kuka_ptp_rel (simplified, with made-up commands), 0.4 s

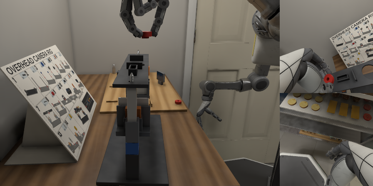R joints 2 14 -33 97 -155 86 -162, 300 -20 556, -62 1 -78, 73 36 -58, 104, tips 9 -10 133, 25 112 135, 7 113 135, -11 113 131. L joints -40 75 75 105 68 -96 30, 266 801 1148, 1 0 -100, -68 -73 -1, 19, tips 15 -30 134, 25 -66 135, 6 -64 135, -11 -46 60. Torso joints 673. Base. Camera 7 1220 1177, 51 -79 -33, -84 -54 0

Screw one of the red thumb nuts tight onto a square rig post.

R: PTP_REL {A1 -0.03, A2 0.03, A3 -0.01, A4 0.08, A5 0.00, A6 0.01, A7 0.02}
L: PTP_REL {A1 0.41, A2 2.05, A3 -6.29, A4 -8.40, A5 -6.46, A6 3.89, A7 5.40}
L: GRIP(4.0)
L: SET_thumb({thumb_x -1.0, thumb_y 0.0, thumb_z 0.0})
